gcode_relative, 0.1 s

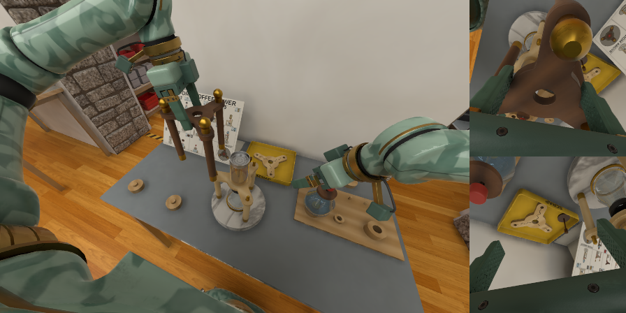R 460 -70 1018, 36 34 -87, -73 69 -4, 110. L 430 256 1140, 5 -19 -98, 96 26 0, 78. Base. Head 22 46. Camera 151 31 1348, 64 26 -72, 37 -93 0

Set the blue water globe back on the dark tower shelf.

T1 G91 G1 X0.5 Y-19.4 Z-13.7 A2.0 B-1.9 C-2.3 S109.9
T2 G91 G1 X-1.0 Y-21.6 Z0.6 A0.0 B-0.1 C-0.8 S66.0
